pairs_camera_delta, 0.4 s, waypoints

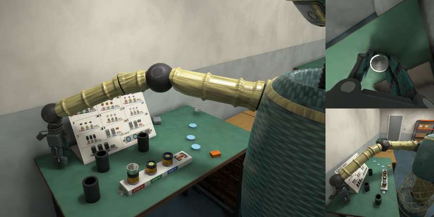R -463 230 1108, 1 91 42, 11 -42 90, 44. Base. Camera 1496, 0 -91 -41

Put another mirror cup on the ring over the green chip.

position x=+13 y=-90 z=-53 rotation rx=+0.0 ry=+0.0 rz=+0.1 grip=-6 | base forward=+0 left=+0 turn_left=+0.0
